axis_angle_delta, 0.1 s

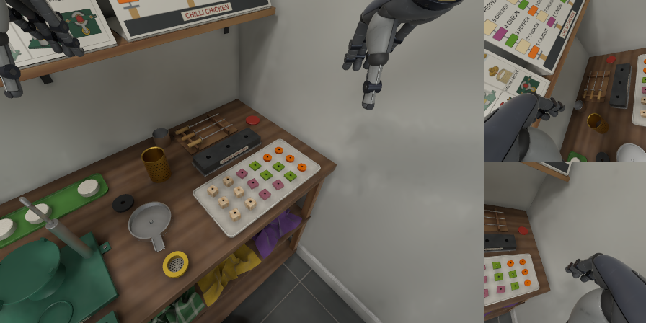R 477 -131 402, 0 0 -100, 100 0 0, 96, tips 15 -12 123, 21 106 124, 4 106 125, -13 107 122, -28 104 102. L 401 302 436, 0 0 -100, -100 0 0, 96, tips 15 12 123, 21 -106 124, 4 -106 125, -13 -107 122, -28 -104 102. Base. Camera 127 8 573, 68 8 -73, 11 -99 0

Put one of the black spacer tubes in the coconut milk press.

right position: 0.3 0.1 -0.1; rotation: -0.55 0.82 -0.15 0.1; thumb: 0.0 0.0 0.0
left position: 0.2 0.2 -0.1; rotation: -0.75 0.58 0.33 0.1
base: 0.0 0.0 2.9
